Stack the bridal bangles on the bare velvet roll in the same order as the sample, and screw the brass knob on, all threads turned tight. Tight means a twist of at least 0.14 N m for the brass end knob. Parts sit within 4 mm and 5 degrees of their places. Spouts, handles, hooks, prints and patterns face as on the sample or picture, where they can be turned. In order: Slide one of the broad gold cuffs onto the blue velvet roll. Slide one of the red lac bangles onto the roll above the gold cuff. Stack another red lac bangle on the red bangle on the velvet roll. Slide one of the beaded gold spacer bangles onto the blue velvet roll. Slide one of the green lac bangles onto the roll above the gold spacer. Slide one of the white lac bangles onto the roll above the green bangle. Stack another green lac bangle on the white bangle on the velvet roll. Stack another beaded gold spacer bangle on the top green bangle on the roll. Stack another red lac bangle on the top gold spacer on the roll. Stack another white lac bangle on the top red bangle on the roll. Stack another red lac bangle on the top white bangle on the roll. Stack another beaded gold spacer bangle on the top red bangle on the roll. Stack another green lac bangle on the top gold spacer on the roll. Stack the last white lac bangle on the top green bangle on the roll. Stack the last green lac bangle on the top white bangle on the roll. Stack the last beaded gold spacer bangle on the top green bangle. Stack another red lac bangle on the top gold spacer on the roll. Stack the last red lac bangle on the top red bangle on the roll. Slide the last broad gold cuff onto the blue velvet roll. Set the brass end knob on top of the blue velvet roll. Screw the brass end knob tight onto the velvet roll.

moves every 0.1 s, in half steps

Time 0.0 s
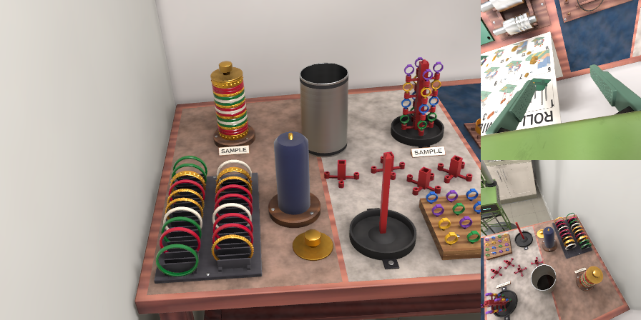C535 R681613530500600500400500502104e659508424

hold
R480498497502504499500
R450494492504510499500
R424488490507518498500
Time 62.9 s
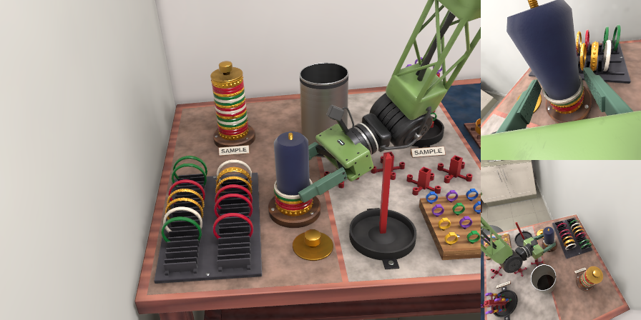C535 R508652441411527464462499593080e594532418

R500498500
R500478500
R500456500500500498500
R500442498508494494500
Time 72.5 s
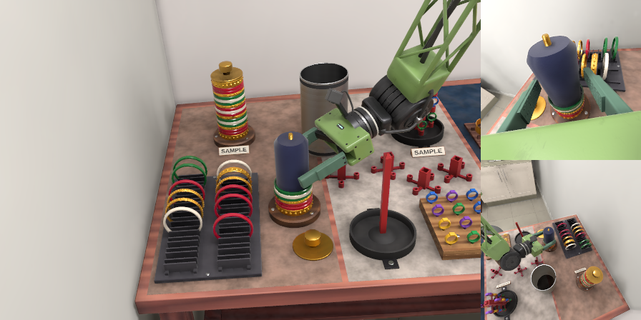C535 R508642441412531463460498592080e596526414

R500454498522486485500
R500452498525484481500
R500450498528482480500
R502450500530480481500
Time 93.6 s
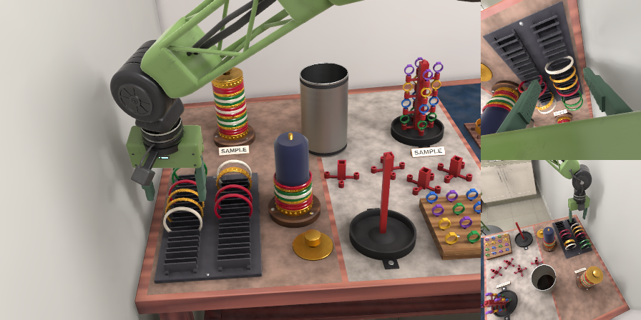C535 R460643427496598518400495507080e550525365

R500558500522486487500
R500560500
R500560500
R502552500
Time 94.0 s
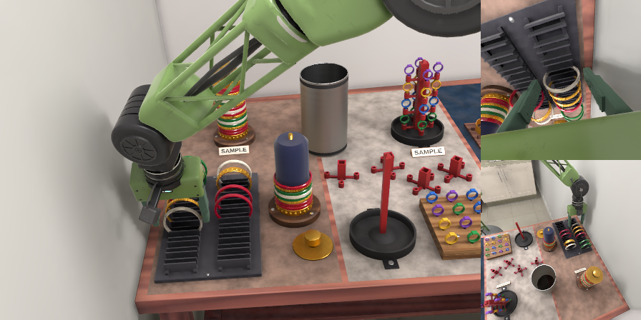C535 R460657427501596527400500501080e545532364

R500536500
R500516500
hold
hold
R500500500500500500486
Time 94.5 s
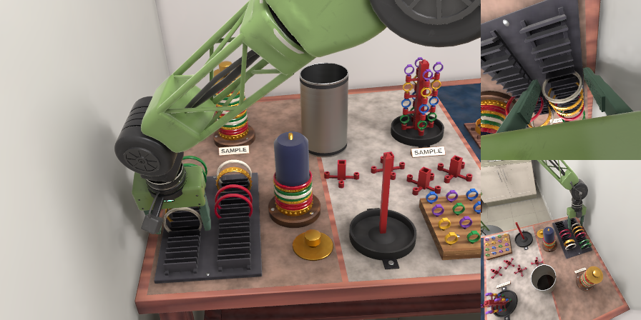C535 R460660427500596527400500501080e543534365

hold
hold
hold
R500496500
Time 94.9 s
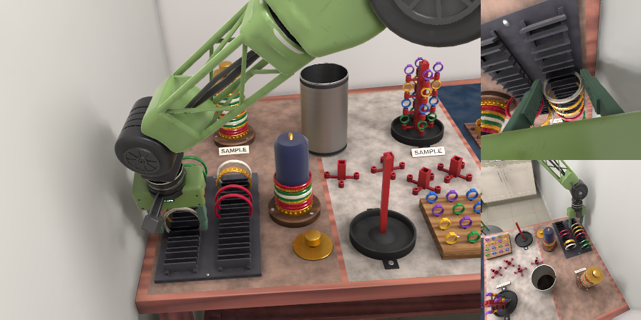C535 R460661427501596527400500501069e543534365

R500482500500500500496
R500466500
R502452500
R500444500496502501500
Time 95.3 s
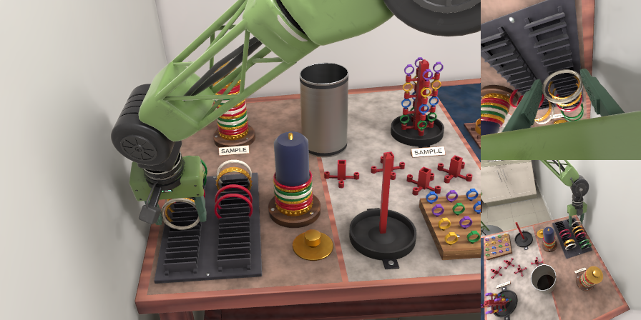C535 R460654427501596527400500501069e545531364

R498442500487508509500
R498446500480514514500
R500446498473518518500
R500444498470518519500
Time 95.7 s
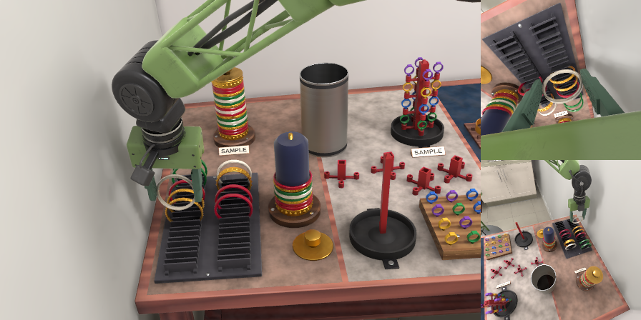C535 R459643427495598517401494509069e552524366

R508446502470518519500
R512450501470520519500
R522450503472520520500
R527454507472518520500
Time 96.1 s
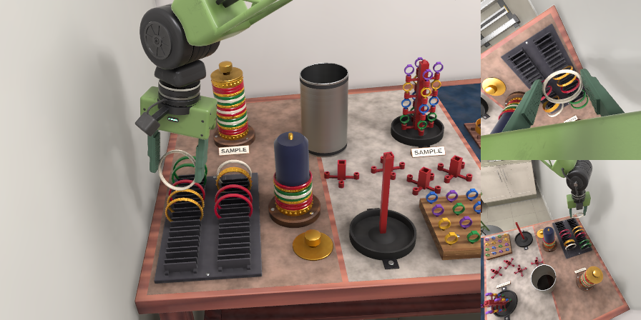C535 R462630427480598495406482528069e561518371

R533458510470518519500
R536466511470518519500
R540470512470518519500
R545474511471520518500
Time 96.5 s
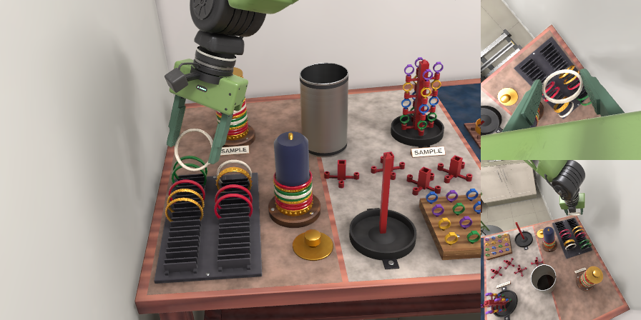C535 R470622429463591479414476545069e572511377

R548480514471520518500
R548484514472518520500
R550486516472518520500
R548492514470518519500
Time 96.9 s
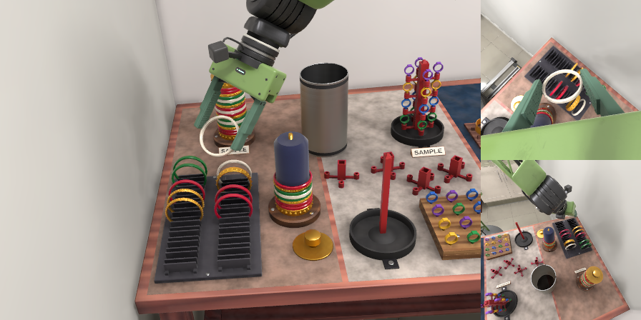C535 R480618433447578467426476563069e584507384

R550494514470518519500
R550496516472518520500
R550498514472518520500
R550502514471518518500
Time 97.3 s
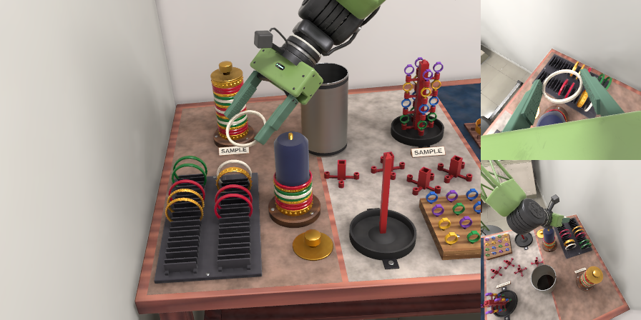C535 R491617436431561461439481577069e593506391

R551504517471518518500
R550506516470518519500
R550510516472518520500
R546512515473518518500
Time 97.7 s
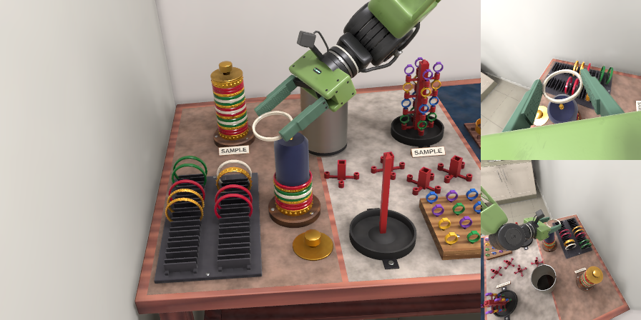C535 R502618440418542461453491588069e600508399

R538512512475516517500
R527510509480514514500
R513504505490508508500
hold
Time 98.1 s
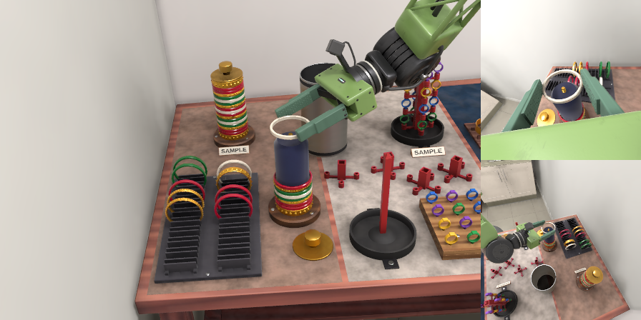C535 R509620442411528464463500593069e603511404

hold
hold
R499518498
R499536498
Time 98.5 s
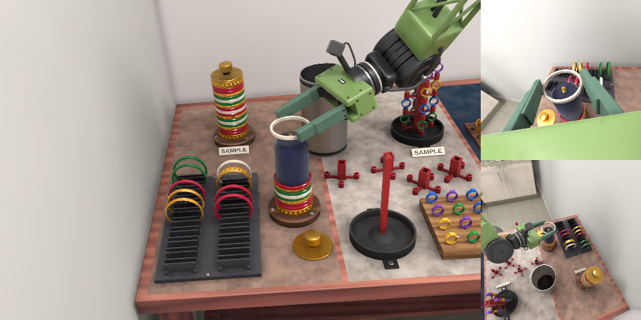C535 R509621441411528464463500593069e603512405

R498556500
R500566500
R500574500
R500576500
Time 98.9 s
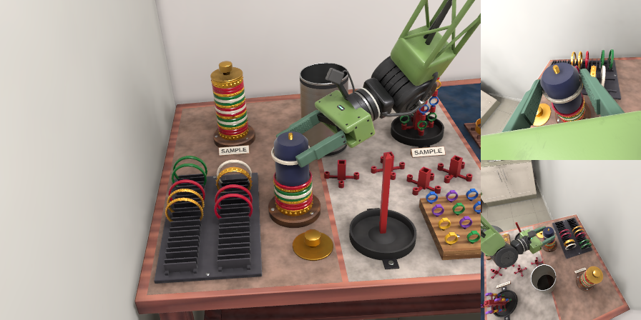C535 R508635441411528464463500593069e599521411

R500558500
R500538500
R500518498
R500506500
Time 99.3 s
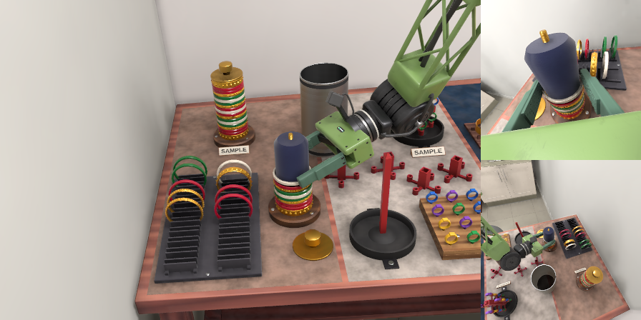C535 R508645441411528464463500593069e596527415

hold
hold
R500500500500498500511
hold
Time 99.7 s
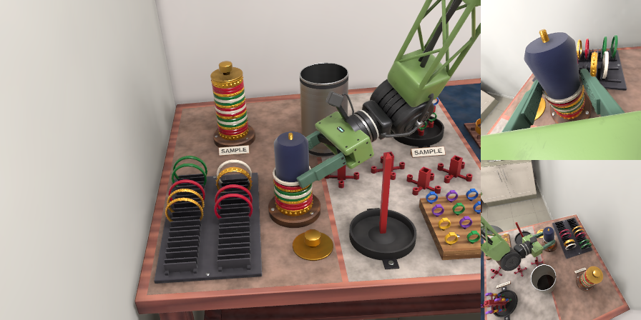C535 R508645441411528464463500593069e596527415

R500500500500500500500
hold
R500488500
R500468500
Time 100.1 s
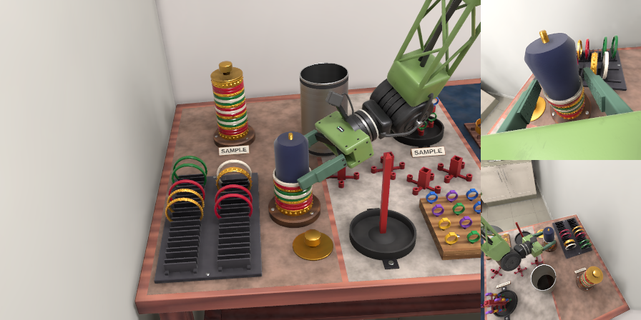C535 R508644441411528464462500593080e596526414

R500452498505498497500
R500452500513492491500
R500456500520486484500
R500456498525482481500
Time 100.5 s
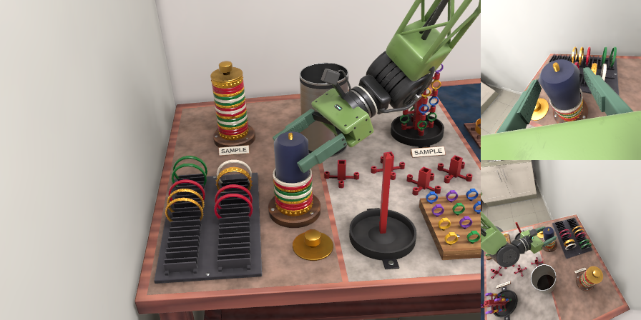C535 R508634441415537462457495590080e599517408

R500454498530480481500
R500454498530480481500
R495454497528482480500
R485456494528482480500
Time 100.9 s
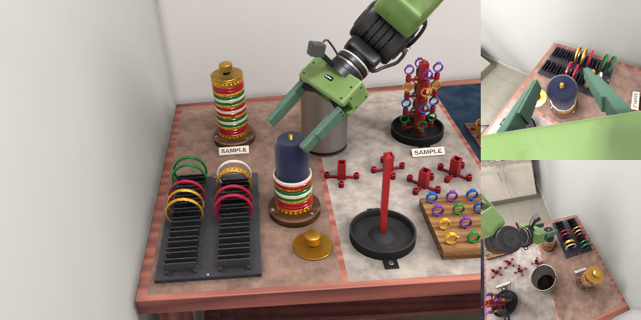C535 R508624441428557460443483580080e601507398

R477464492528480480500
R469472490527480482500
R462482488527482482500
R456492485530482481500
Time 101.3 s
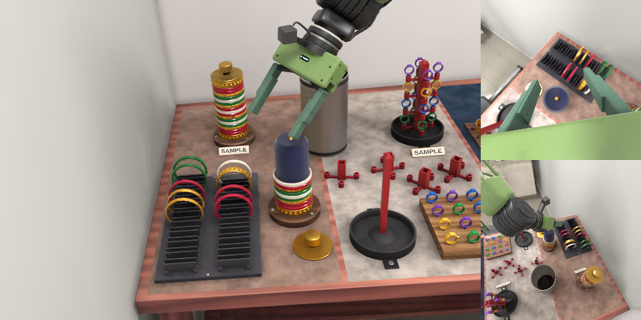C535 R502617439443574464429477566080e596502389

R454502485530482481500
R456514487528482480500
R460522488528482480500
R462528488529482482500
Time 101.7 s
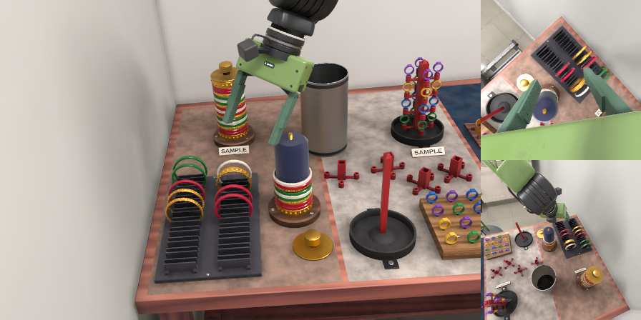C535 R493619436458587473418476552080e587503381

R466534489529480482500
R471540493528480480500
R475544494528482480500
R481544495530482481500
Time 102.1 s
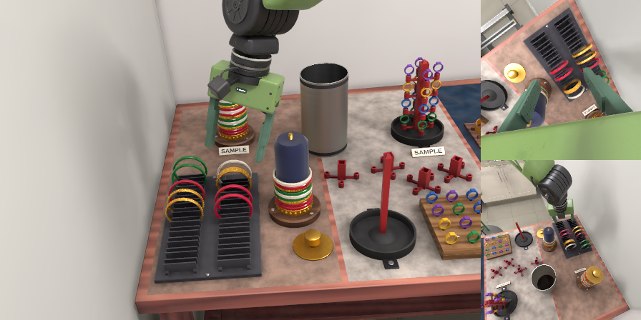C535 R486627434474596488408479534080e577507376

R486546497530482481500
R488550497530482481500
R492550498530482481500
R496550499528480480500
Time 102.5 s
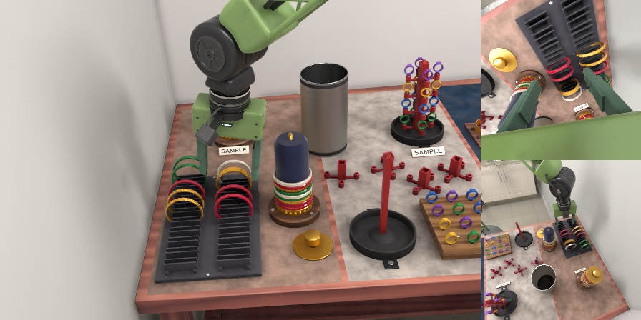C535 R483637433489599507402488517080e567512371

R498550501527482482500
R500548502525484483500
R502548500520488486500
R502556500
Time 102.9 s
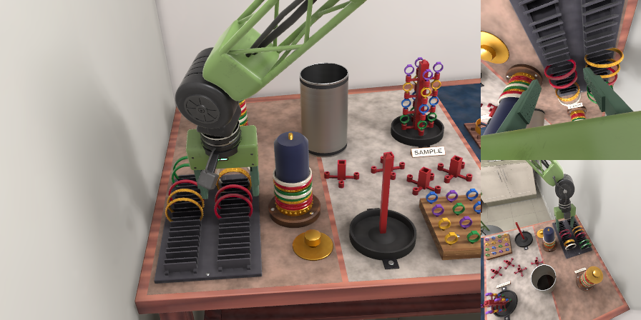C535 R483648433499597525400499502080e559517368

R500558500502498499500
R500548500
R500534500
R500518500
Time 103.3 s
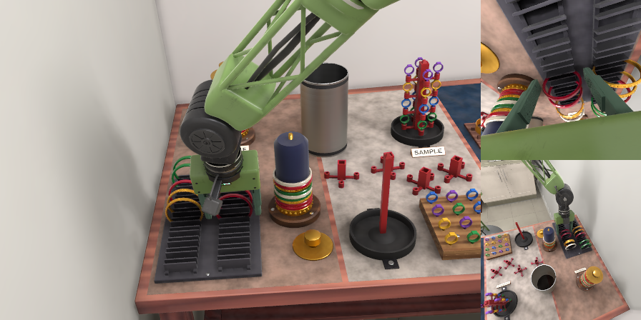C535 R483660433501596527400501501080e555523370

hold
hold
hold
R500500500500500500486
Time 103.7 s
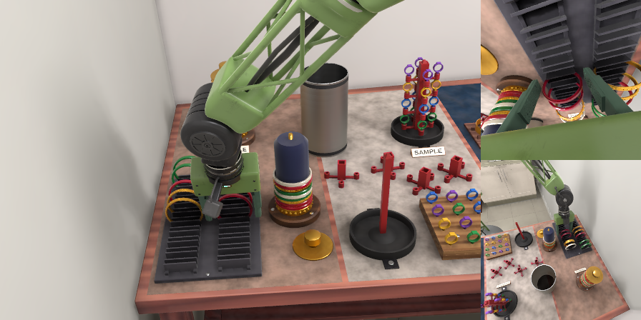C535 R483661433501596527400500501080e555523370

hold
hold
hold
R500494500
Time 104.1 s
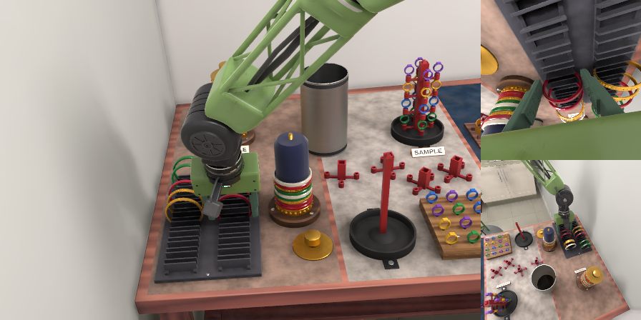C535 R483660433501596527400501501069e555523370

R500480500500500500496
R500464500
R500452500
R500448500495504503500
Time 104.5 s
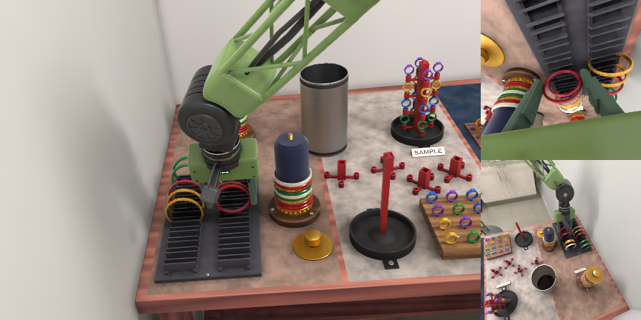C535 R483653433501596527400500501069e558519368

R500452500487510509500
R500458500480514516500
R497462497473516518500
R499460498471518518500
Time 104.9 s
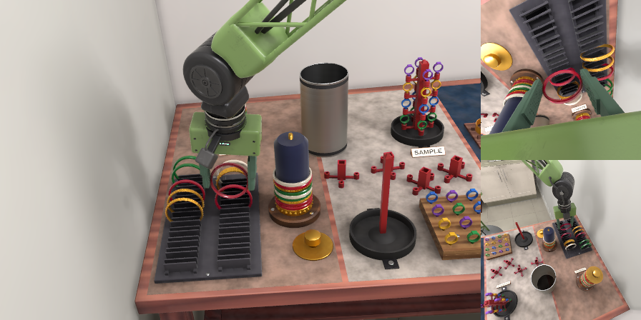C535 R482643433492599511401490513069e564514371

R499458498470520519500
R500458500470520519500
R502462500470518519500
R504462501472518520500
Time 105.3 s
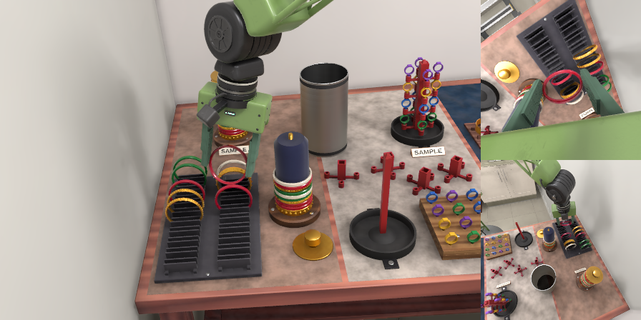C535 R482634433478597492407481531069e572511376

R508460500472518520500
R510460502470520519500
R513464505470520519500
R517466504470518519500
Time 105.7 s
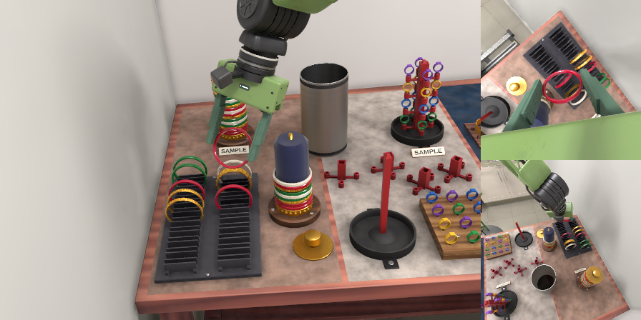C535 R485625433461589477416476549069e580508380

R521466505472518520500
R523470508472518520500
R529474509470518519500
R531480510470518519500
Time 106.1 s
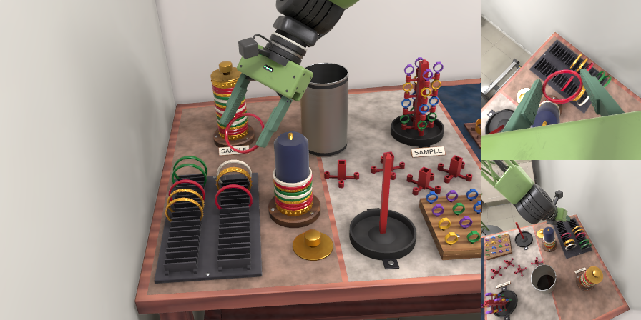C535 R490619435445576465427477565069e588505386

R533484510470520519500
R534490511472520520500
R536494513472518520500
R536498513470518519500
